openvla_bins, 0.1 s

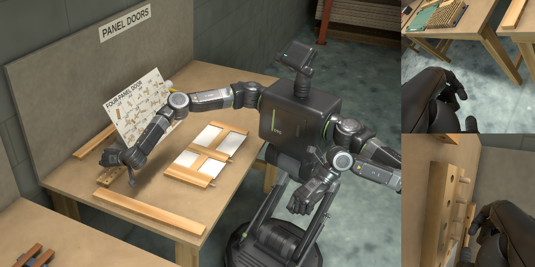R -374 118 1682, -11 1 99, -99 7 -11, 10, tips 18 29 106, 18 65 108, 6 44 74, -10 40 66, -21 39 59. L 330 258 1299, -1 83 56, 88 -26 40, 15, tips 17 -26 106, 17 -68 108, 6 -44 74, -10 -40 66, -22 -39 59. Base. Camera 1100, 1 -82 -57

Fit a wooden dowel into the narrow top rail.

128 131 130 128 127 127 27 128 128 128 128 128 128 128 128 128 128 128 128 128 128 128 128 128 128 128 128 128 40 128 128 128 128 128 128 128 128 128 128 128 128 128 128 128 128 128 128
